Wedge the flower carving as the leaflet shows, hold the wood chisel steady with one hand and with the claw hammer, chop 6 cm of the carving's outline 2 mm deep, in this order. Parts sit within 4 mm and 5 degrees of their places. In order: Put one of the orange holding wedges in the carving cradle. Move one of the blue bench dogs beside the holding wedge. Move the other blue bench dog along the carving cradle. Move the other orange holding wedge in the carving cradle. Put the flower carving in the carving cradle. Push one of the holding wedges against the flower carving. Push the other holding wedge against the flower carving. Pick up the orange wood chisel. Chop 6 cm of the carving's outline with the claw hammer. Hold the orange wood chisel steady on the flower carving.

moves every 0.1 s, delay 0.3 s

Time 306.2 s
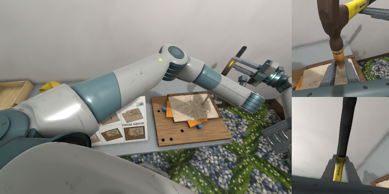C554 R618591390428489569485599499027e633605264 L599639365501565576600499499027e520568335

R500555498499500483500
R501448497500500518500
R498418496502499523500
R498443498503499513500
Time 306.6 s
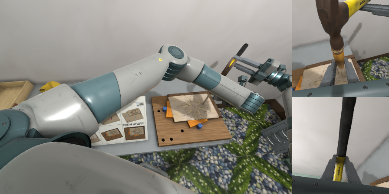C554 R618609391428503569503600499031e632606265 L599639365501565576600499499027e520568335

R497484498
R497501499500499499500
hold
hold
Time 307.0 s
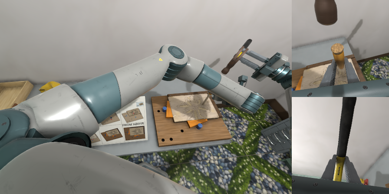C554 R618592390428490568487599500027e634605265 L599639365501565576600499499027e520568335

hold
R499497500 L498498499
R500498500 L499495499
R502498501 L501493499499505500500
R503497500 L503490500499510500500
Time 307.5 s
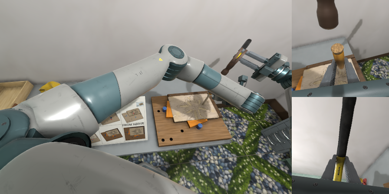C554 R618592390427491568488599501027e634605265 L599639365501565576600499499027e520568335

R504497500 L505490500498516500500
R503497500 L506492500498518500500
R502498500499501501500 L505494500498517500500
R501498500 L504496499499513500500
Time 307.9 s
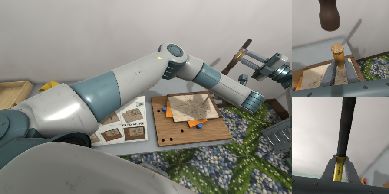C554 R619592390427491568488599501027e633604266 L600637365507566575600499491027e517565338

hold
hold
L499498499
R498497499
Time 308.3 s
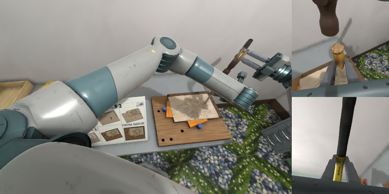C554 R620592390428491569488599500027e634603266 L602636365518568571597499476027e513563342

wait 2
R498493499499500503500 L498503500500497500500
R498489499500500504500 L498507500500495500500
R498485499500500505500 L499510499500495500500
R498484499500500505500 L499509499
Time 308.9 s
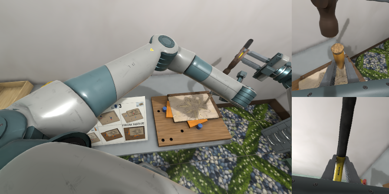C554 R620592390428491569488599500027e634603266 L602636365519568571597499475027e512563342

R498483499500500505500 L499506499
R498497499500500501500
R498565500498500480500
R499621499496500463500
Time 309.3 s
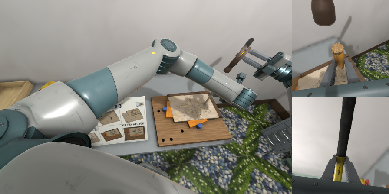C554 R620589391428488569484599501027e633603266 L602639365516568572598499479027e514565340

R500557498497500484500
R501446497500500518500e499498503
R498406496503499526500e501496503
R498433498504499516500
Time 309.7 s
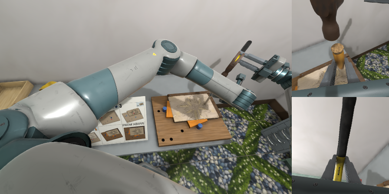C554 R621610392428504569503600498031e633604268 L603639365516567572598499479027e515566341

R497539499500499486500
R499615499498499464500
R500555499498500483500 L498502499
R501445498500500519500
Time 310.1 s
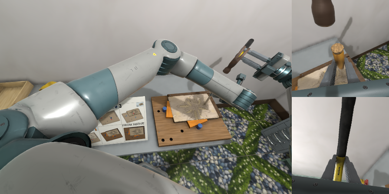C554 R621592391428490569487599500027e633603267 L603639366516567573598499479027e515566341

R497404496503500527500
R497432498504500516500
R497539498500499485500
R499615498498499463500
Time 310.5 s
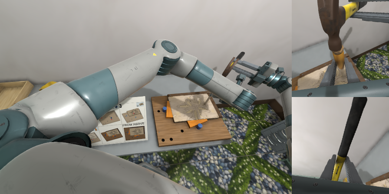C554 R621595391428491569488599500027e633604267 L602639365516567572598499479027e515566340

R500556498498499483500
R500444497500500519500
R497404496503499528500e502498501
R497432498504500518500e499499504
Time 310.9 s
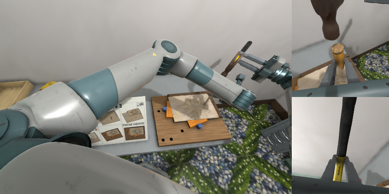C554 R621608392428503569505600500030e632604268 L603639365516567572598499479027e515566341

R497539499500499486500e494499508
R498615499497499463500e491502508
R500556498498500483500
R500444497500500519500
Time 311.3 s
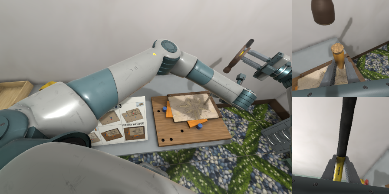C554 R621589391428488569484599500027e633603267 L603639365516567573598499479027e515566341

R498405496504499527500
R497432498505499516500
R497539499500499485500
R498614499497500463500
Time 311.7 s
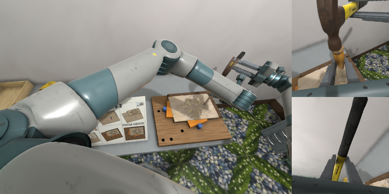C554 R621600391428496569493600499028e633604267 L602639365516567572598499479027e515566340

R500555498498500483500
R501447497500500518500
R498419495503499521500
R497443497504499512500
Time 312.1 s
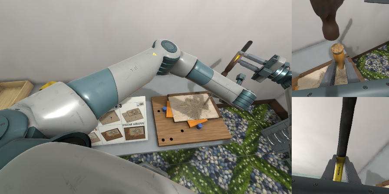C554 R621607392428502569504600501029e632604268 L602639365516568572598499479027e515566341

R496483498
R497500499
hold
hold
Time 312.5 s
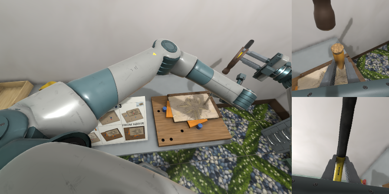C554 R621591391428490569487599501027e633603267 L602639365516567573598499479027e515566341

R498497499498500502500
hold
hold
hold
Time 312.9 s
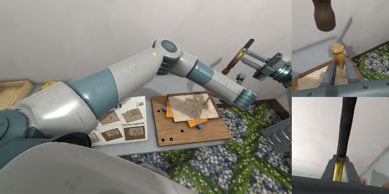C554 R621592391428491568488599501027e633603267 L602639365516567572598499479027e515566340

R500484498499500506500
R501486497499500505500
R501551497498501484500
R500610497497500465500
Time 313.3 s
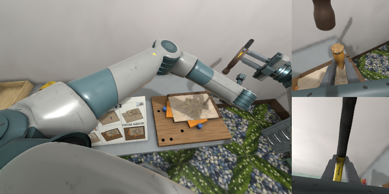C554 R621591391428489568486599501027e633603267 L602639365516567572598499479027e515566340

R499554498498500484500
R499445498500500520500e498499505
R498404497503500529500
R498433498503500517500
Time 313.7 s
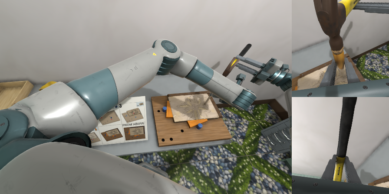C554 R622610391428505569505600498032e633603268 L602639365516567573598499479027e515566341

R498539498500499485500
R498615498498499463500
R499556499499499483500
R499445499500500519500
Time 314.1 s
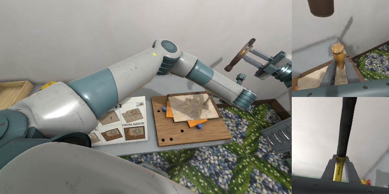C554 R622597391428495569493600500027e634603267 L603639366516567573598499479027e515566341

R497405497503499527500
R498432497503500517500
R498539497500499486500
R499614498499500464500
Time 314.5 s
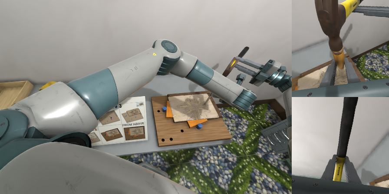C554 R621595391428492569489599499027e633603267 L602639365516567572598499479027e515566340

R499555499499500483500
R499445499500500519500e498498504
R497405497503499527500e501497502
R498432497503499517500e500496505
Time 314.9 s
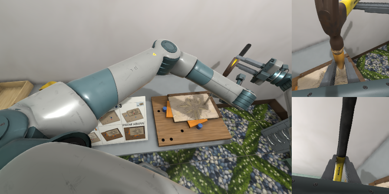C554 R622609391428503569502600498030e633604268 L602639365516567572598499479027e515566341

R497539497500499486500e496499507
R499614498498500464500e492503508
R499556499499500483500
R500445499500500519500
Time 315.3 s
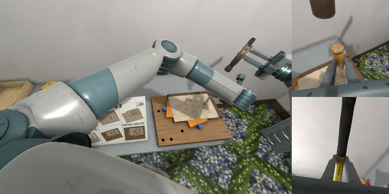C554 R622591391428491569487599500027e634603267 L603639365516567573598499479027e515566341

R497404497503499528500
R498433498503500517500
R497539498500499485500
R499614498498500463500
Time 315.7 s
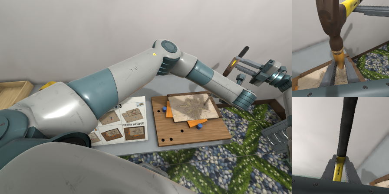C554 R622591391428489569485599500027e633604267 L602639365516567572598499479027e515566340

R499555498499500483500
R499447498499500519500
R497417496502499524500
R498442497503499514500
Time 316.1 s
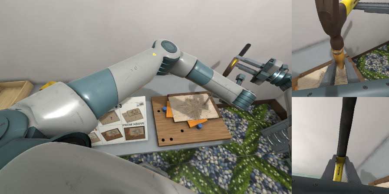C554 R622609391428503569503600498031e632604268 L602639365516567572598499479027e515566340

R498484497501499503500
hold
hold
hold
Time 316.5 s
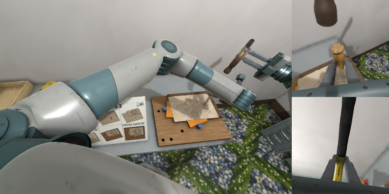C554 R622592390428490569486599500027e634603267 L603639365516567572598499479027e515566340

hold
R497484499499500505500
R496487499500500504500
R496551500498500484500
R498611499497500465500
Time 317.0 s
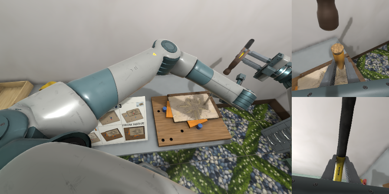C554 R621592390428490568487599501027e633603267 L602639365516567572598499479027e515566340

R499553498498500485500e494503506 L498501499
R499444497500500519500
R498404497503500528500
R498433499504500517500
